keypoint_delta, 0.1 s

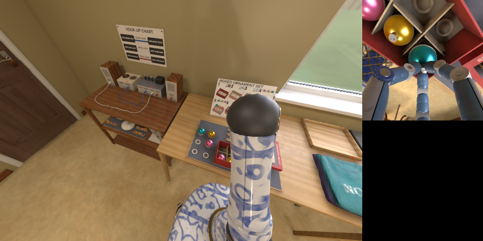R 361 651 274, 4 99 -10, 99 -5 -9, 8, tips 0 -11 146, 11 6 146, -10 6 146. Base. Camera 761, 0 75 66, 100 0 0

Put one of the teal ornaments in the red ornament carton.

R500518499508500502492501503t500510495i487491492m512493493 B500500500
